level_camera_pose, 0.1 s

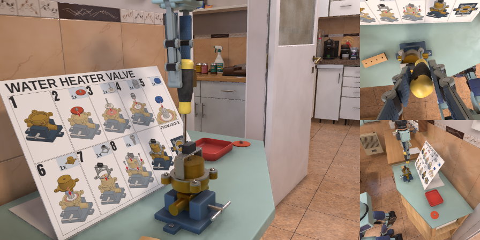R -1 52 586, 0 100 0, 42 0 91, 33. Base. Camera 1157, -1 23 97, 100 3 0
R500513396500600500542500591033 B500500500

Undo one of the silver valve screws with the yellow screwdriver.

R500513396500600500493500600023
